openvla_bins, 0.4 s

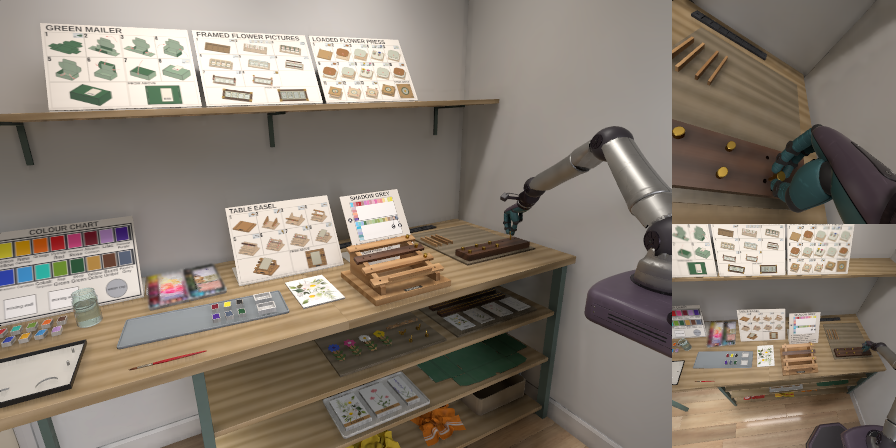R 731 30 1554, 5 96 28, -7 -27 96, 6, tips 16 32 124, 24 52 125, 6 54 125, -10 42 57, -22 42 52. Base. Camera 580, -4 -96 -27

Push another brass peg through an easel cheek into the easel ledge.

106 98 75 133 127 129 0 128 128 128 128 128 128 128 128 128 128 128 128 128 128 128 128 128 128
